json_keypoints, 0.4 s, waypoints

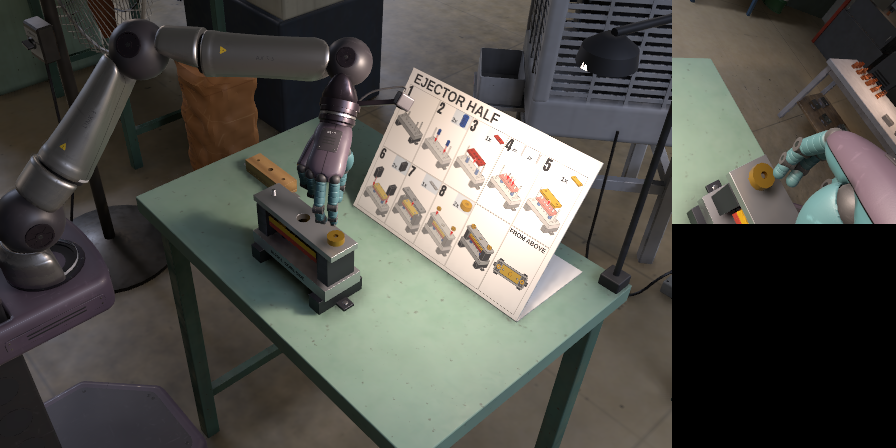R 443 -361 177, -2 -1 -100, -86 -51 2, 45, tips 12 16 124, 25 76 125, 7 77 125, -10 41 59, -21 40 54. Base. Camera -165 -1069 918, 50 58 -64, 76 -65 0
{"arm": {"points": [445.4, -359.9, 297.3, 470.9, -344.4, 176.6, 414.8, -377.7, 178.1], "thumb": [11.9, 16.5, 123.5], "index": [24.7, 76.3, 125.1], "middle": [7.0, 77.1, 125.0], "ring": [-10.3, 41.2, 58.9], "little": [-21.3, 39.8, 53.6]}, "base": [0.0, 0.0, 0.000]}

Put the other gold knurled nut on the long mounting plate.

{"arm": {"points": [500.3, -273.6, 268.9, 512.9, -243.9, 148.0, 484.3, -308.0, 149.8], "thumb": [14.9, 14.5, 124.5], "index": [23.8, 79.4, 124.9], "middle": [6.0, 79.1, 125.0], "ring": [-10.3, 40.2, 64.7], "little": [-21.5, 39.7, 57.5]}}
